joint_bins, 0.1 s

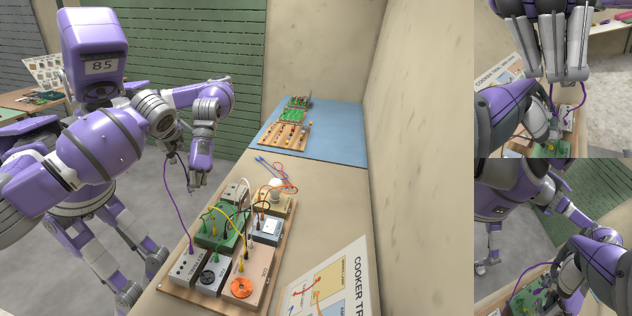R joints 132 49 -77 113 136 -74 -56, 374 -53 321, 10 17 -98, -50 86 10, 0, tips 17 40 106, 19 50 107, 6 45 63, -10 43 56. L joints 129 37 -88 117 99 -53 28, 406 -45 238, -24 -15 -96, -53 85 0, 13, tips 17 -27 107, 17 -67 108, 7 -44 74, -10 -40 66. Torso joints 402. Base. Camera 744 -580 694, -30 81 -50, 94 35 1

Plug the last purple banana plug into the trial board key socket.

128 128 128 128 128 128 128 0 128 128 128 128 128 128 128 128 128 128 128 128 128 128 128 128 128 128 128 36 128 128 128 128 128 128 128 128 128 128 128 128 128 128 128 128
